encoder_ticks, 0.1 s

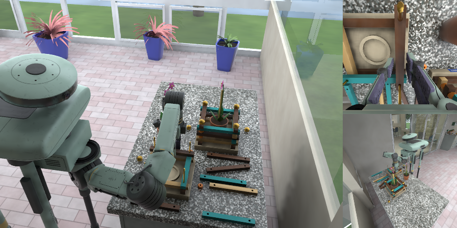R joints 36 110 -61 116 -58 105 -89, 544 174 101, 0 0 -100, 2 100 0, 29. Torso joints 610. Base. Camera 688 -748 967, -14 80 -59, 99 17 0
2454,3303,1355,3368,1387,3242,1039,29,610,0,0,2048

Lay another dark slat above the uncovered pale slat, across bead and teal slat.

2448,3320,1374,3331,1403,3266,1026,29,610,0,0,2048
